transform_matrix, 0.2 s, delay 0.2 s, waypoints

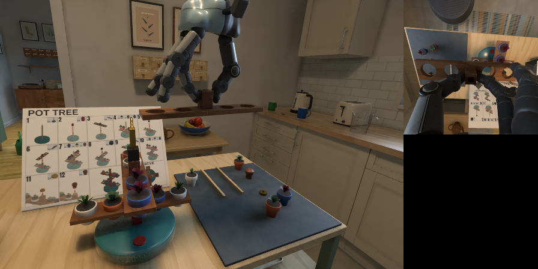R 623 123 360, 1 2 -100, 23 97 2, 18, tips 0 -22 175, 30 95 176, 0 20 178, -30 106 172. Camera 285 389 399, 75 -59 -29, -60 -80 5
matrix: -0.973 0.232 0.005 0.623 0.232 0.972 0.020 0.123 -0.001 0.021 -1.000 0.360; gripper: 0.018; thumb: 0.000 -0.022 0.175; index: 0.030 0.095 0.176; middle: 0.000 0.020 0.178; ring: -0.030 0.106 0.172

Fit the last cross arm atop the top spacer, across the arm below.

matrix: -0.971 0.241 0.003 0.675 0.241 0.970 0.028 0.203 0.004 0.028 -1.000 0.395; gripper: 0.003; thumb: 0.000 -0.007 0.170; middle: 0.000 -0.005 0.168; ring: -0.030 0.108 0.170
